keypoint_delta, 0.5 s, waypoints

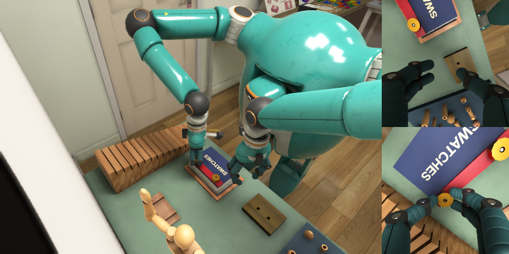R 12 635 526, 0 100 0, -6 0 -100, 17, tips 0 -19 146, 12 14 146, -12 15 147. L 153 561 394, 1 100 0, 99 -1 17, 34, tips 0 26 146, 12 -25 147, -12 -25 146. Base. Camera 1472, -1 68 73, 100 1 0

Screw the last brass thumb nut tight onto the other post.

R501500499517500473482500528t500510497i500494498m500492497 L500500500496500499505500500t500500500i500500500m500500501 B500500500
